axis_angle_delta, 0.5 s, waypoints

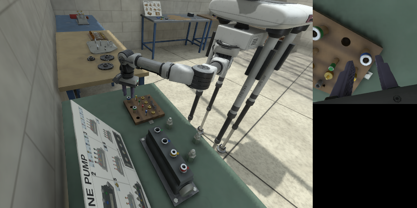R 761 -194 81, 0 1 -100, 57 -82 -1, 36. Base. Camera 1063 439 596, -49 -60 -64, -81 58 8

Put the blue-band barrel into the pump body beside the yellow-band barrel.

position: -0.1 -0.3 -1.8; rotation: -0.97 -0.24 -0.09 0.2
